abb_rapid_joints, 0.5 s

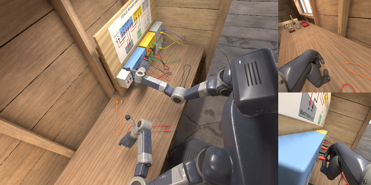R joints -5 55 9 45 -74 -77 97, 693 -390 186, 38 -47 -79, -7 -87 49, 1, tips 17 35 106, 19 56 108, 6 45 63, -10 43 56, -22 42 51. L joints 36 74 -100 97 31 -95 146, 554 197 115, 42 -13 -90, -30 -95 0, 10, tips 18 -29 106, 17 -65 108, 7 -43 74, -10 -40 66, -21 -39 59. Torso joints 636. Base. Camera 201 356 1047, 37 -46 -81, -89 -44 -16
T_ROB_R: MoveAbsJ [-5.0,55.3,8.6,45.1,-73.9,-77.4,97.1], vmax, fine, tool0;
T_ROB_R: g_MoveTo 0.9;
T_ROB_R: Set_thumb [17.0,34.7,105.8];
T_ROB_R: Set_index [18.6,55.9,107.6];
T_ROB_R: Set_middle [6.4,45.3,63.0];
T_ROB_R: Set_ring [-10.4,42.8,56.1];
T_ROB_R: Set_little [-21.8,41.5,51.3];
T_ROB_L: MoveAbsJ [36.1,74.3,-99.9,97.3,30.7,-95.5,145.8], vmax, fine, tool0;
T_ROB_L: g_MoveTo 10.2;
T_ROB_L: Set_thumb [17.8,-29.0,106.2];
T_ROB_L: Set_index [17.5,-64.9,107.8];
T_ROB_L: Set_middle [6.7,-43.5,74.5];
T_ROB_L: Set_ring [-9.7,-40.4,65.9];
T_ROB_L: Set_little [-20.9,-38.8,59.4];
Set_torso [635.8];
Set_base [0.0,0.0,0.0];

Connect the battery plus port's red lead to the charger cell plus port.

T_ROB_R: MoveAbsJ [-4.7,60.2,7.8,35.6,-74.8,-76.8,101.9], vmax, fine, tool0;
T_ROB_R: g_MoveTo 0.0;
T_ROB_R: Set_thumb [22.9,64.2,83.8];
T_ROB_R: Set_index [25.7,29.9,85.6];
T_ROB_R: Set_middle [6.5,44.5,62.9];
T_ROB_R: Set_ring [-10.3,42.7,55.7];
T_ROB_R: Set_little [-21.4,41.5,51.3];
T_ROB_L: MoveAbsJ [35.8,74.2,-99.8,96.4,30.8,-95.0,145.5], vmax, fine, tool0;
T_ROB_L: g_MoveTo 10.4;
T_ROB_L: Set_thumb [17.7,-29.3,105.7];
T_ROB_L: Set_index [17.4,-64.7,107.8];
T_ROB_L: Set_middle [6.7,-43.6,74.7];
T_ROB_L: Set_ring [-9.7,-40.3,65.3];
T_ROB_L: Set_little [-20.8,-38.7,58.5];
